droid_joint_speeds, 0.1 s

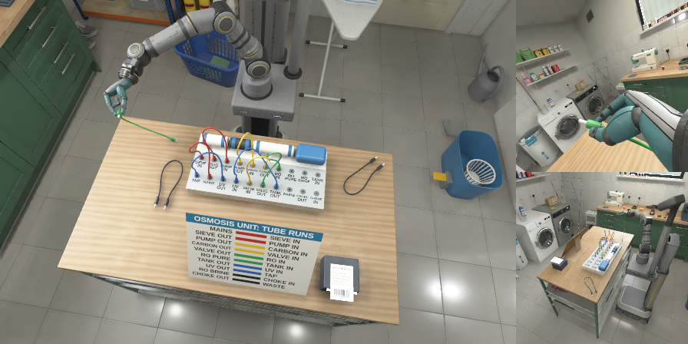R joints 74 23 18 83 76 40 -17, 485 -404 335, 86 39 -34, 41 -91 1, 3, tips 13 28 104, 14 49 105, 5 37 53. Torso joints 564. Base. Camera 1068 121 1191, -45 -4 -89, -14 99 2

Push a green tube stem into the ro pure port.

[-0.07, -0.36, -0.15, -0.15, -0.38, 0.12, 0.71, 1.00, 0.000, 0.000, 0.000, 0.000, 0.000, 0.000, 0.000, 0.000, 0.000, 0.000, 0.000, 0.000, 0.00]
